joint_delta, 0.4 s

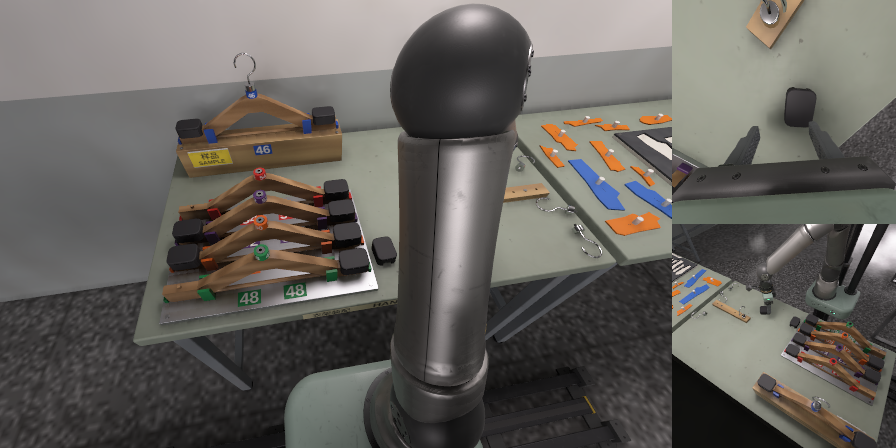R joints -13 23 -51 120 25 48 -8, 401 -212 72, 0 1 -100, -72 -70 0, 68. Torso joints 423. Base. Camera 7 138 627, 61 -10 -79, -16 -99 0

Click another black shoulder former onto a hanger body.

R544534496488535498527500 B500500500
